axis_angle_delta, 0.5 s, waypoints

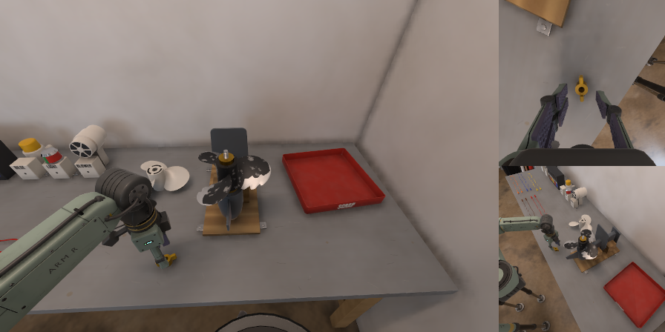R 461 282 62, 0 0 -100, -82 -57 0, 49. Base. Head 9 41. Camera 239 13 594, 74 12 -66, 16 -99 0

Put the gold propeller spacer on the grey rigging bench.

position: 1.6 -1.3 19.2; rotation: -0.90 0.40 -0.16 0.1; gripper: 5.4
base: 0.0 0.0 0.0
head: -0.1 0.0
